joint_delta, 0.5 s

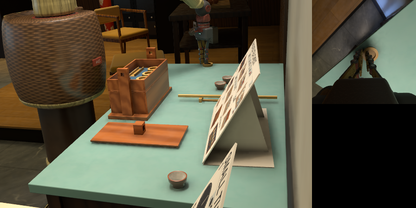R joints -61 81 19 27 0 52 1, 419 696 807, 0 0 -100, 87 -50 0, 9. Torso joints 423. Base. Camera 1029 -1159 1313, -42 84 -35, 90 42 -9

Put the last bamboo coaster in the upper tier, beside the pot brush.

R504379560585500476490498 B500500500
